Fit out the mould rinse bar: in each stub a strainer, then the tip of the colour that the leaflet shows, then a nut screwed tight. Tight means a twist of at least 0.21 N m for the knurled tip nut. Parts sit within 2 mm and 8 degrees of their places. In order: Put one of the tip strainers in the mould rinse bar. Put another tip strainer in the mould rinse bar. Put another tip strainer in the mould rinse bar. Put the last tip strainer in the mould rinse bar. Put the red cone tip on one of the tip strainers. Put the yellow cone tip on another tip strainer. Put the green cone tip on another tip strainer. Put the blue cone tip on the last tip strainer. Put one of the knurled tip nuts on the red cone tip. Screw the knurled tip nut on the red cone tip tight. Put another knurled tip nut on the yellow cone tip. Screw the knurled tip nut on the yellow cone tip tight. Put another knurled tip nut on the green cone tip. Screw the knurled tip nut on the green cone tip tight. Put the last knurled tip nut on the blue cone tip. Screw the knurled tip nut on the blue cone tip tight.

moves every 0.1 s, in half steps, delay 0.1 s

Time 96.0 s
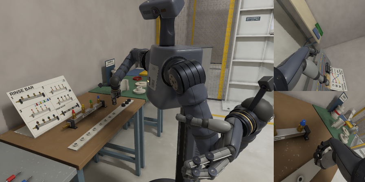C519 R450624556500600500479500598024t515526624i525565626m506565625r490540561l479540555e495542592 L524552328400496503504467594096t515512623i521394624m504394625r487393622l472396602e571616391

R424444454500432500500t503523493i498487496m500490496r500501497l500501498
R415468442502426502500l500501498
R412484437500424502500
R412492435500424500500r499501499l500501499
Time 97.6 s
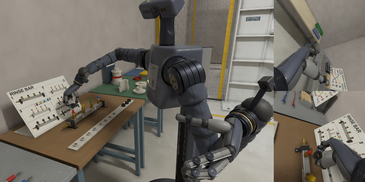C519 R390609508500600500416500446023t515526624i525564625m506565625r490543556l478542551e464539577 L524552328400496503504466594096t515512623i521394624m504394625r487393622l472396602e570616391

hold
hold
hold
hold
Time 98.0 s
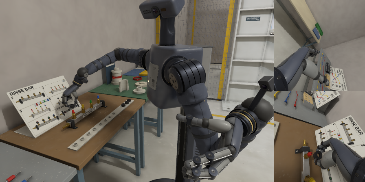C519 R389609507500600500417500444023t515526624i525564625m506565625r490543556l478542551e463539576 L524552328400496503504467594096t515512623i521394624m504394625r487393622l472396602e570616391

hold
R506500491
R510502484498500498500
R513502480t504523493i497487496
R512504482498500498500
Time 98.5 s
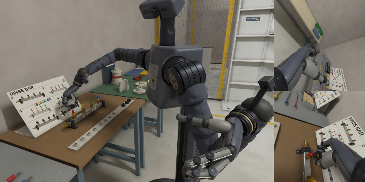C519 R391610505501600500417500444023t515526624i525564625m506565625r490543556l478542551e462539576 L524552328400496503504467594096t515512623i521394624m504394625r487393622l472396602e570616391

R509508488
R504512493
R500518498
R500524500
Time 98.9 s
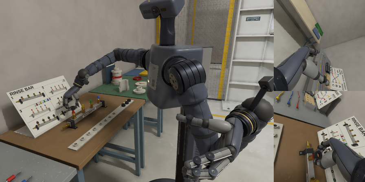C519 R392611503502600499417501444023t516526624i524564626m506564625r490543556l478542551e461539575 L525552328400496503504467594096t515512623i521394624m504394625r487393622l472396602e570616391

R500524500
R500520500
R500516500
R500512500
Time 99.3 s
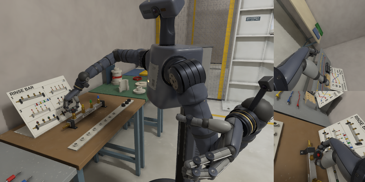C519 R392616503502600499417501444023t516526624i524564626m506564625r490543556l478542551e460541575 L524552328400496503504467594096t515512623i521394624m504394625r487393622l472396602e570616391

R500510500
R500508500
R500504500500506500500
R502504498500514500500
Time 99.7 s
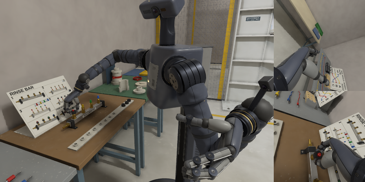C519 R392618503501600499417501444023t516526624i524564626m506564625r490543556l478542551e460542574 L524552328400496503504467594096t515512623i521394624m504394625r487393622l472396602e570616391

R502504498500534498500
R502504500500556498500
R502504500500580500500
R502504500500596500500
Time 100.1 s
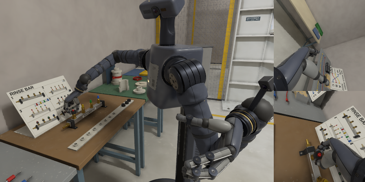C519 R392618503502600499406501465023t515526624i524564626m506565625r490543556l478542551e459543573 L524552328400496503504467594096t515512623i521394624m504394625r487393622l472396602e570616391

R500502500500606500500
R500502500500610500500
R502502498502612500500e439516425
R502502498502614500500
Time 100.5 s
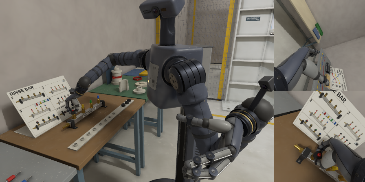C519 R392618503500600497407501537023t515526624i524564626m506564625r490543556l478542551e451547565 L525552328400496503504467594096t515512623i521394624m504394625r487393622l472396602e570616391

R500502498502614498500
R500502498500614498500
R502504498500612498500e463502422
R502504498500612498500e464472424
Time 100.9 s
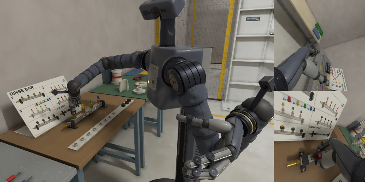C519 R392618503498600498465501594023t515526624i524564626m506565625r490543556l478542551e441552548 L525552328400496503504466594096t515512623i521394624m504394625r487393622l472396602e571616390

R500502498500614498500e468460425
R500502498500614498500e474462433 Le500500500
R500502498500612500500e483474447
R500502498500612500500
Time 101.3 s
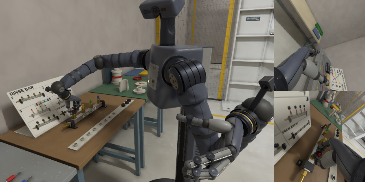C519 R393619503498600500545501589023t516526624i524564626m506564625r490543556l478542551e434545533 L525552328400496503504467594096t515512623i521394624m504394625r487393622l472396602e570616391

R498502498500612500500
R498502498498612500500
R500502498498612500500
R500502500500612502500
